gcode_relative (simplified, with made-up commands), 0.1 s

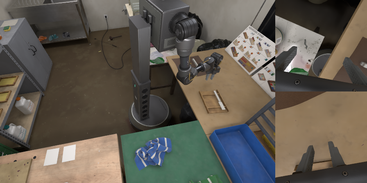R 432 -276 900, -3 -12 -99, 97 -25 1, 34. L 549 232 942, 0 0 -100, 0 -100 0, 110. Base. Camera -466 -911 1864, 21 60 -77, 93 -37 -4

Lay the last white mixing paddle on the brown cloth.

T1 G91 G1 X-5.3 Y-21.0 Z-0.1
